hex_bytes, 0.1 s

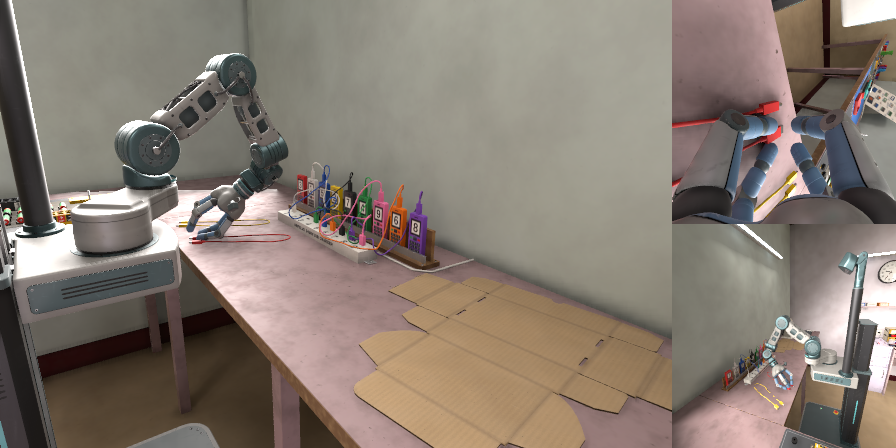R -389 388 1186, -75 64 -17, -60 -54 59, 31, tips 0 -24 157, 26 0 157, 0 26 158, -25 0 157. Base. Camera 416, 0 30 95, 100 -1 0

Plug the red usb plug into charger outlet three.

7F87FD80B800800800CC08007F4802800800800800800800800800800800800800
